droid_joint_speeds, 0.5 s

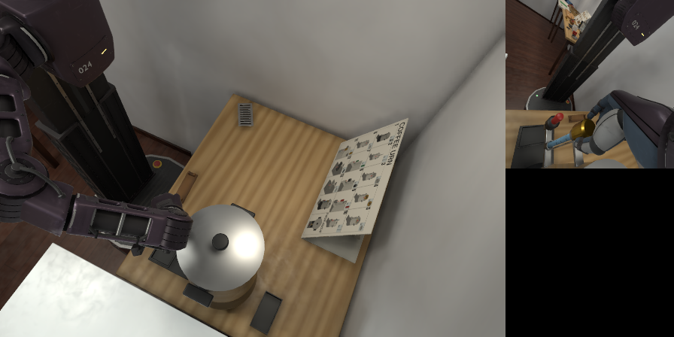R joints 98 38 -126 76 139 -81 -126, 455 -192 334, 0 1 -100, -83 56 0, 22, tips 13 15 105, 12 63 105, 5 36 62, -8 34 55, -18 33 50. Torso joints 858. Base. Camera 748 -350 1152, -21 42 -88, 85 53 5

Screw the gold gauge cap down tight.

[0.00, 0.00, 0.00, 0.01, -0.01, 0.00, 0.01, 0.82, 0.000, 0.007, -0.002, 0.000, -0.018, 0.000, 0.000, 0.000, 0.000, 0.000, 0.000, 0.000, 0.000, 0.000, 0.000, 0.000, 0.000, 0.000, 0.000]
